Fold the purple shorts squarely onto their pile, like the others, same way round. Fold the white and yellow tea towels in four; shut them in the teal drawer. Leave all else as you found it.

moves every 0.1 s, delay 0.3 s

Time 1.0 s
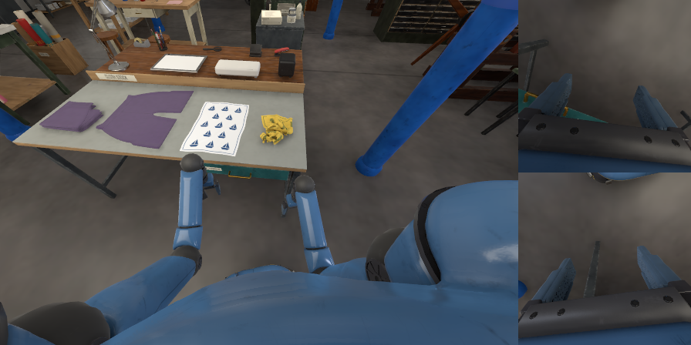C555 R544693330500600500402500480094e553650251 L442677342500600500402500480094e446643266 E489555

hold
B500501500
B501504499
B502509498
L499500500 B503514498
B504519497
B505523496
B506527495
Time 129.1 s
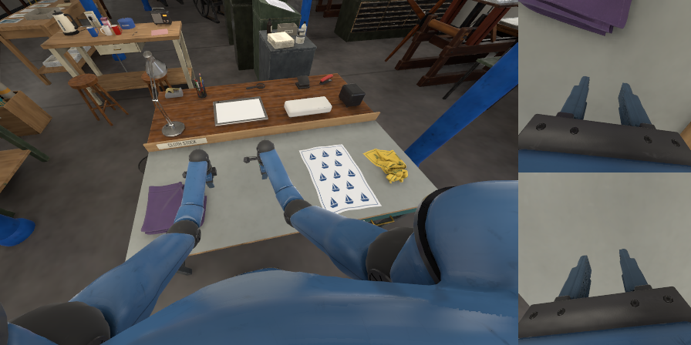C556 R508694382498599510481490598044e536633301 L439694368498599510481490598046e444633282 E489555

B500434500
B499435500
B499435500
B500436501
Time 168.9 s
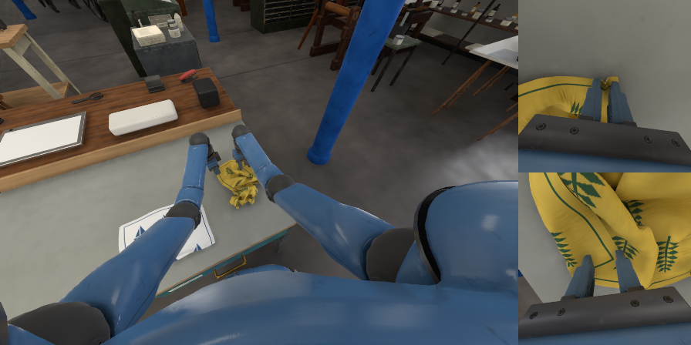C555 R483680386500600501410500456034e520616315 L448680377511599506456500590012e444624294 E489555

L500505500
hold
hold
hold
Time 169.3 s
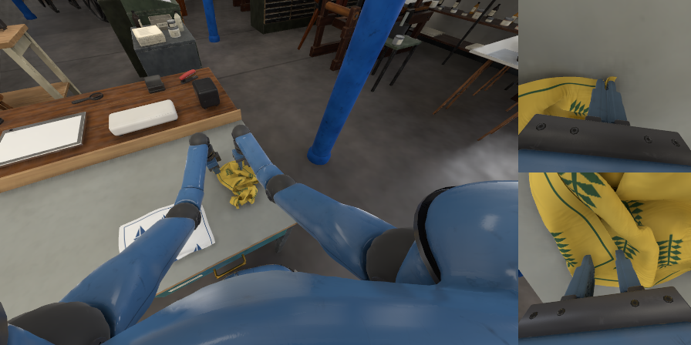C555 R483680386500600501410500456034e520616315 L448680377511599506456500590004e444624294 E489555

L500504500
hold
L500505500
hold
hold
L500504500
hold
L500505500
hold
hold
hold
L500504500
hold
hold
L500505500
hold
hold
hold
hold
L500504500
hold
hold
L500505500
hold
hold
hold
hold
L500504500
hold
hold
L500505500
hold
hold
hold
hold
L500504500
hold
hold
L500505500
hold
hold
hold
hold
L500504500
hold
L500505500
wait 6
R500504500499500500497
R500504500499500500496
R500504500500500500508
R500504500500500500497
hold
hold
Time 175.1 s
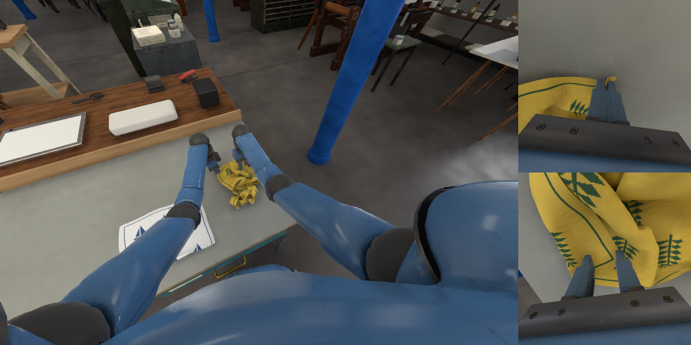C555 R483680386500600500410500456031e520616315 L448680377511599506456500590004e444624294 E489555

R500503500
R500503500499500500508
R500504500499500500497
hold
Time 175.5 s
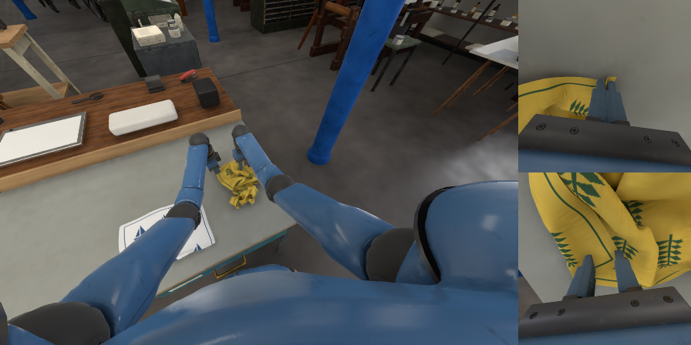C555 R483680386500600501410500456031e520616315 L448680377511599506456500590004e444624294 E489555

hold
R500504500500500499508
hold
R500503500500500500497
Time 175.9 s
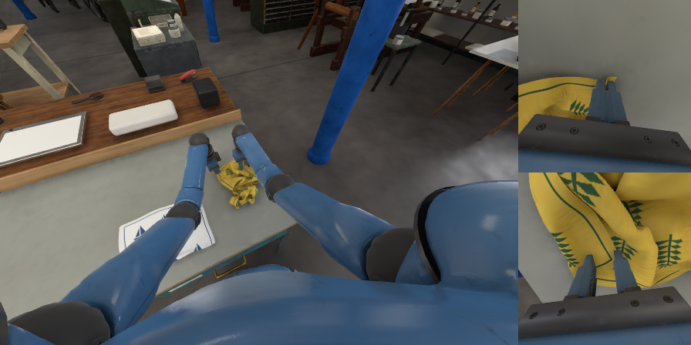C555 R483680386499600500410500456029e520616315 L448680377511599506456500590004e444624294 E489555

hold
R501504500
hold
hold
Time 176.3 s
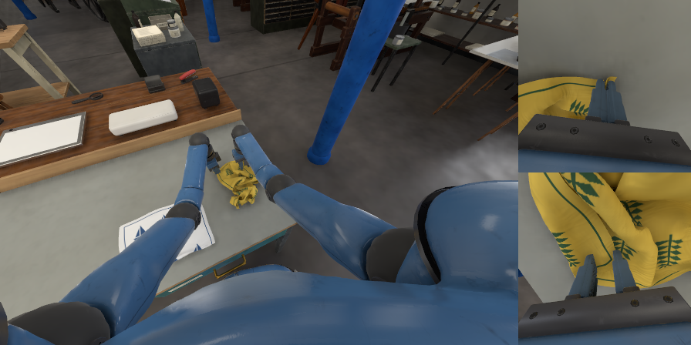C555 R483680386500600501410500456027e520616315 L448680377511599506456500590004e444624294 E489555

R500504500499500500497
hold
R501503500500500500497
hold
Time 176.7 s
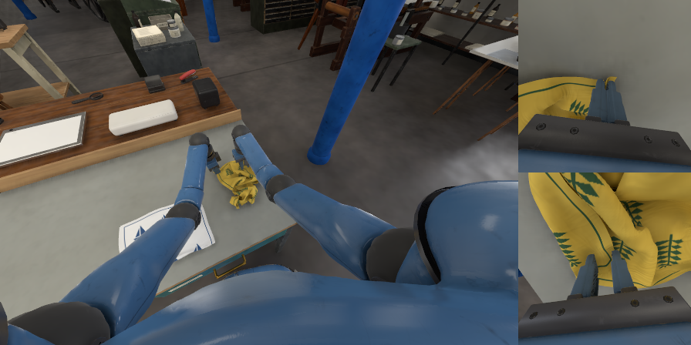C555 R483680386500600501410500456021e520616315 L448680377511599506456500590004e444624294 E489555

R500504500499500500497
hold
R500504500500500499497
hold
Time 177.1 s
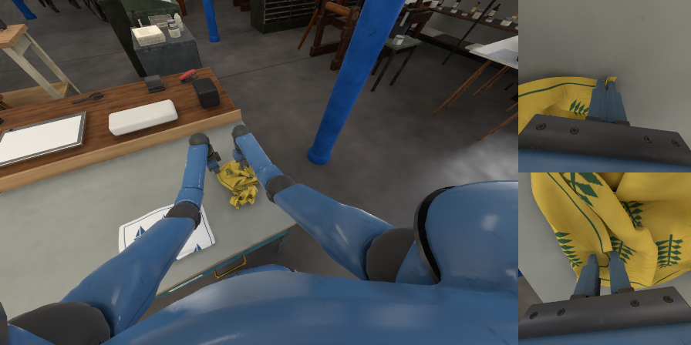C555 R483680386500600501410500456016e520616315 L448680377511599506456500590004e444624294 E489555

hold
hold
R500503500499500500497
R500503500499500500508
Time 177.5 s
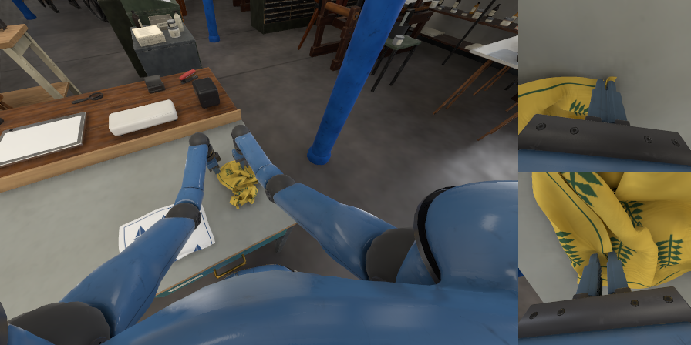C555 R483680386500600501410501456014e520616315 L448680377511599506456500590004e444624294 E489555

R500503500500500500497
hold
R500504500
R501504500499500500508
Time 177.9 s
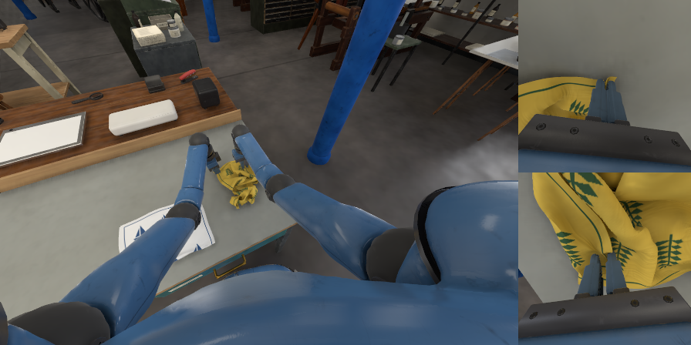C555 R483680386500600500410500456011e520616315 L448680377511599506456500590004e444624294 E489555

R501503500499500500497
hold
R500504500
hold
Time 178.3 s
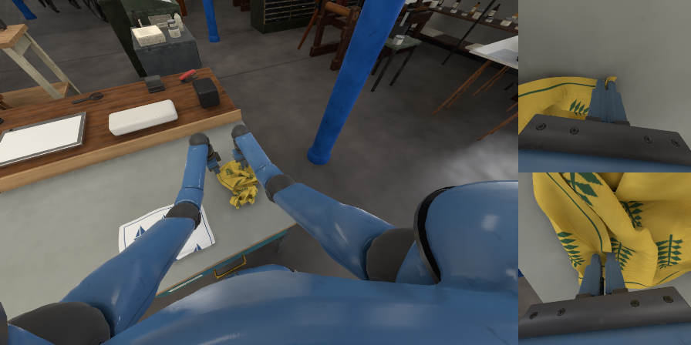C555 R483680386500600500410500456009e520616315 L448680377511599506456500590004e444624294 E489555

hold
R500504500
hold
R500503500
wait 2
R500503500 L500503500
R500501500 L500502500
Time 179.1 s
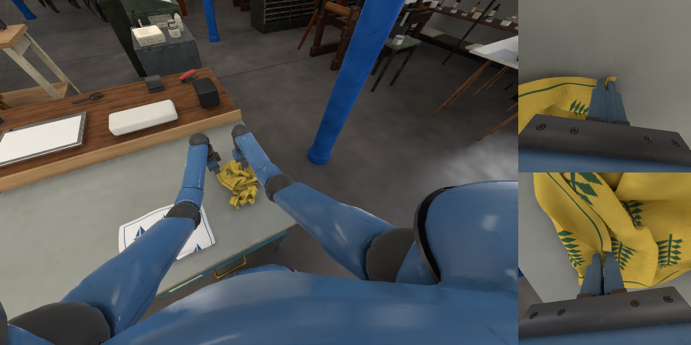C555 R483680386500600500410500456007e520616315 L448680377511599506456500590004e444624294 E489555

R500499500 L499500500500500501500
R500497499500500501500 L499497500
R500494499501500501497 L499493499
R501491500 L499490498501500500500
R500490500 L498489498
R500490500 L497490499
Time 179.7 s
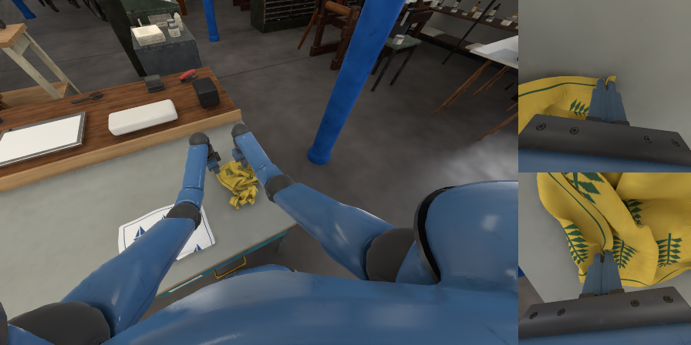C555 R483679385500600500410500456004e520616314 L448680376510599505456500590003e445625293 E489555

R500490500 L497490499500500501500
R500490500501500501500 L497490499501500501500
R500491500501500501508 L497491498
R500491499 L496491497
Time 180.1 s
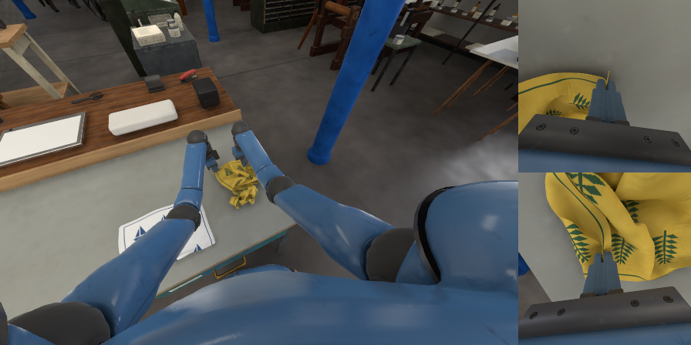C555 R483675385499600501410500456002e520617314 L447675376510599506456499590003e444625293 E489555

R500491499 L495491497
R500492500 L494492497
R500494500501500500500 L494494497501500500500
R500495500 L494496497
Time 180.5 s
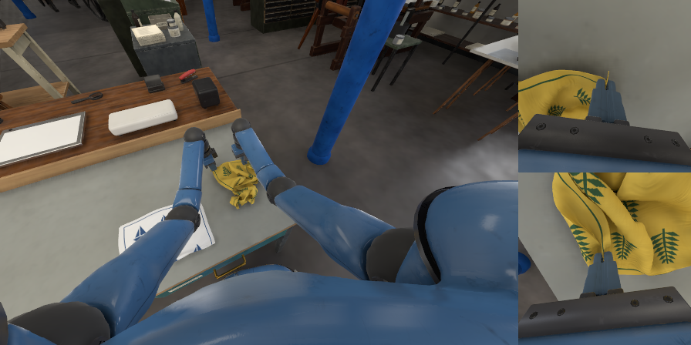C555 R483671385498600502410499456002e521618313 L446672375510599507456498590003e444626292 E489555

R500496500 L494496496
R500496500 L493496496500500501500
R500497500 L492497496
R500497500501500501500 L492497496
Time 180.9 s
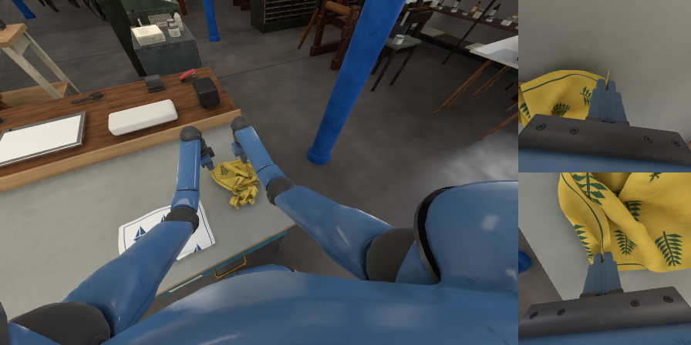C555 R483668385498600503410500456003e521618313 L443668374510599508456497590003e443627291 E489555

R500497500 L492497496501500500500
R500498499 L491498495
L491498495
R500499500 L491499495
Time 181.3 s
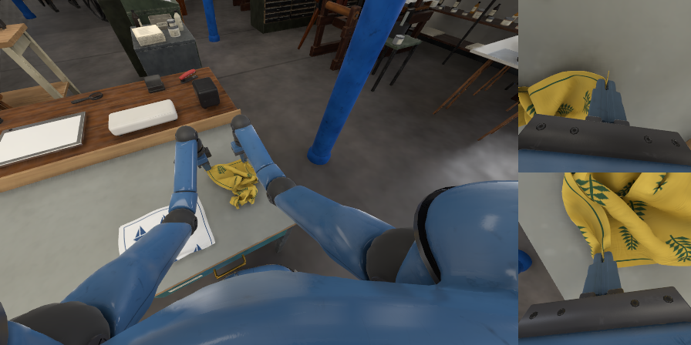C555 R483667385498600504410500456003e521618313 L439667372509599508456497590003e442627290 E489555

R500499500 L492499496
R500499500501500500500 L493499497
L495499498501499501500
L497499498
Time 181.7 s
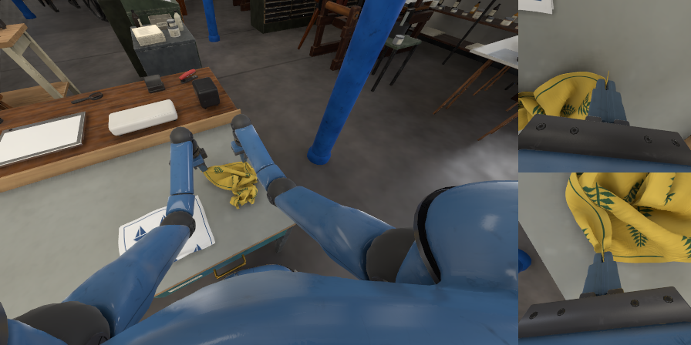C555 R483666385498600504410499456003e521618313 L435666370509599509456496590003e440629288 E489555

L499500499500500500500
hold
hold
hold
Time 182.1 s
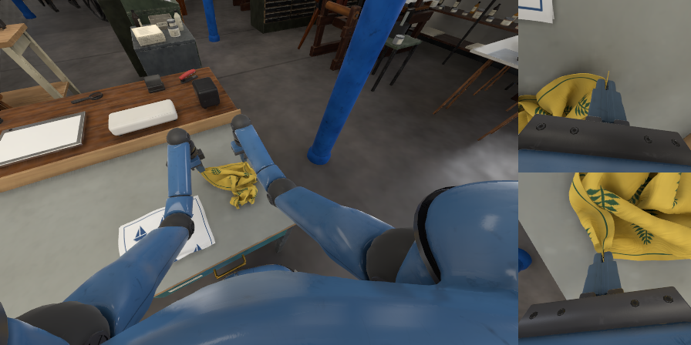C555 R483666385498600505410500456003e521619312 L433666369508599510455495589003e439630287 E489555

hold
R501499499500500500490
hold
R500500500
hold
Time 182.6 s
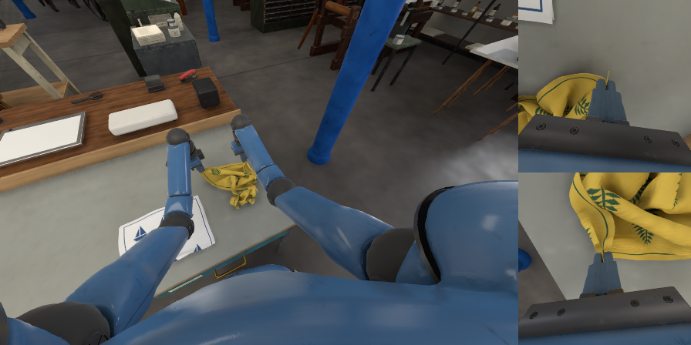C555 R483666385498600505410500456003e521619312 L433666369508599510455495589003e439629287 E489555

hold
hold
hold
hold
R500498499 L500498499
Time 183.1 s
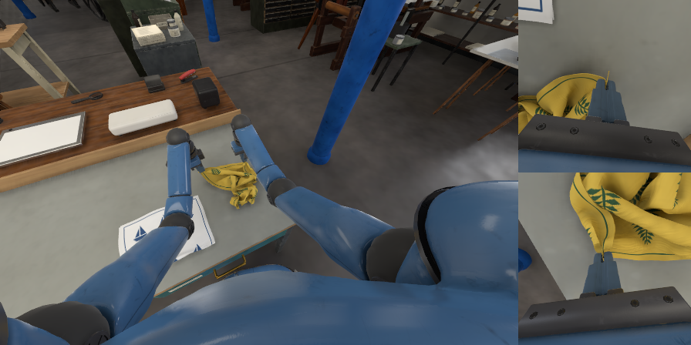C555 R483666385498600505410500456002e521619312 L433666369508599510455495589003e439629287 E489555

R500494499e500494500 L500494499e500494500
R500489500e500488500 L500489500e500488500
R500484500e500482501 L500483500e500483500
R501479499e500480500 L501479499e500480500
R500474499e500478501 L501474500e500478501
R500474500e500478501 L500474500e500479501
